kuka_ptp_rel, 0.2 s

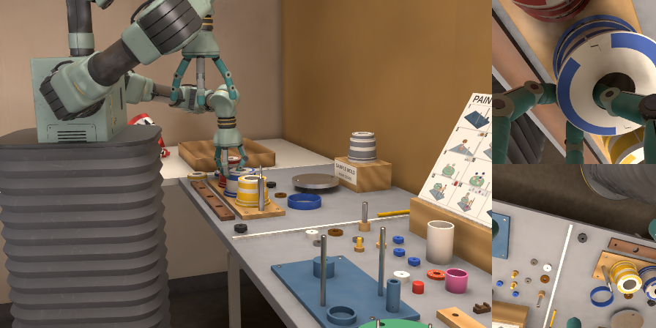R joints 117 41 -78 122 -102 130 130, 342 -171 370, 0 0 -100, 0 100 0, 142, tips 0 -82 147, 71 41 147, -71 41 147. L joints 69 51 -75 126 -144 119 48, 400 234 89, 3 2 -100, 96 28 3, 32, tips 0 25 146, 21 -11 146, -20 -11 146. Torso joints 382. Base. Camera 400 -1418 473, 3 98 -21, 100 -4 -2

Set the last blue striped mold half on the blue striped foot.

R: PTP_REL {A1 -0.01, A2 -0.01, A3 -0.03, A4 -0.05, A5 -0.03, A6 0.00, A7 -0.05}
L: PTP_REL {A1 0.00, A2 -0.02, A3 0.00, A4 -0.06, A5 0.01, A6 -0.01, A7 -0.03}
L: GRIP(31.4)
L: SET_thumb({thumb_x 0.0, thumb_y 14.4, thumb_z 5.5})
L: SET_index({index_x 5.3, index_y -8.5, index_z 3.1})
L: SET_middle({middle_x -6.1, middle_y -8.8, middle_z 3.3})
